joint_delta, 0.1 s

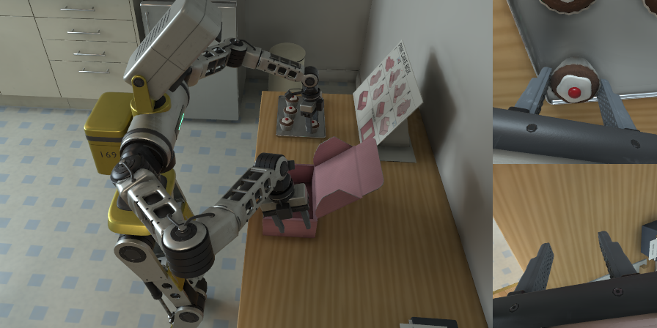R joints 113 55 -107 123 -95 77 -23, 425 -204 233, 31 1 -95, 95 1 31, 57. L joints 68 61 -86 64 90 -65 -19, 500 470 33, 13 -5 -99, 36 93 0, 56. Torso joints 453. Base. Camera 377 -956 1140, -7 73 -68, 100 9 -1

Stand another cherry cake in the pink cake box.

R500498500498501500500500 L497496499495500503499497 B500500500
